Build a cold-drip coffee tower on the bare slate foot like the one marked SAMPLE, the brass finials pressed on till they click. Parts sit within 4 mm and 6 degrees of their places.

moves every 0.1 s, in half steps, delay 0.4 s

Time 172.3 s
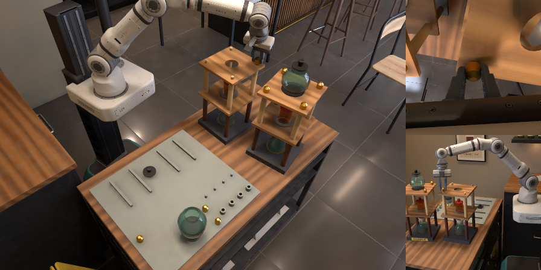C547 R558675522513596526411500545023e458613523

R500504500499502502510
hold
hold
hold
R499498502
R499492502
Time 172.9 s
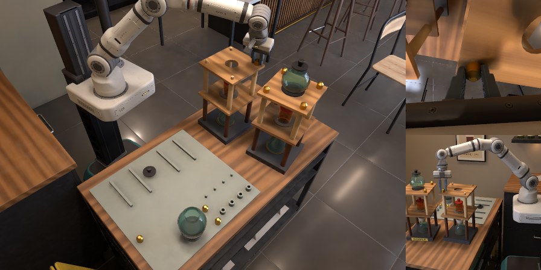C547 R558677522513596526411500545023e458613523

R501484503
R502474505
R503468506
R502472505
R501482503
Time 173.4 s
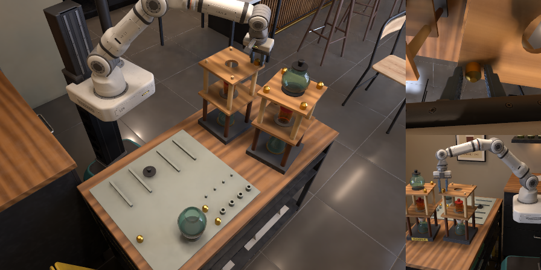C547 R558677522513596526411499545033e458613523

hold
hold
hold
R500498500500500500467
hold
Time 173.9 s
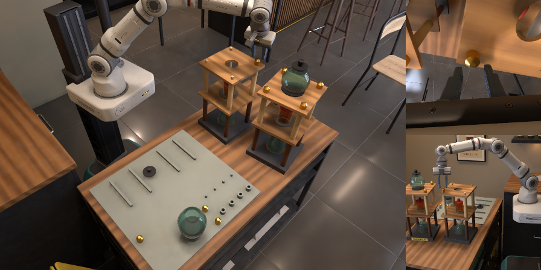C547 R558670523513596526411500546033e459613524

hold
hold
hold
hold
R499508502
R501522503
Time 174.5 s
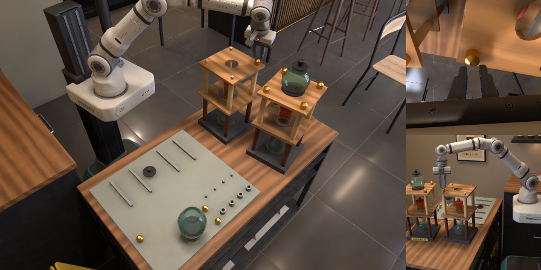C547 R558670523513596526411499545014e459614524

R501526503
R501530503
R504534502
R504536502
hold
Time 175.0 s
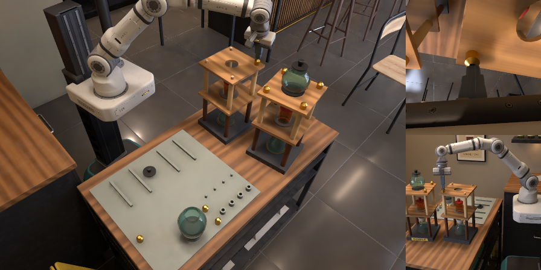C547 R558671524513596526411500546000e459613524

hold
R504532500
R503522499
R503510499
R502500501
R500494500
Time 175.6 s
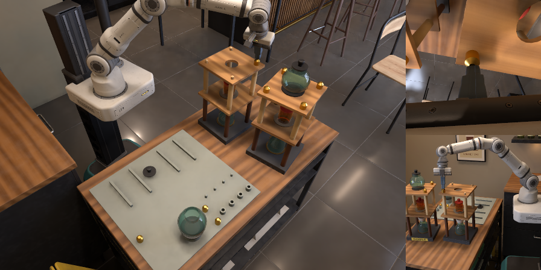C547 R558672524514596526411501546000e458613524

hold
hold
hold
hold
R499488497500500500540
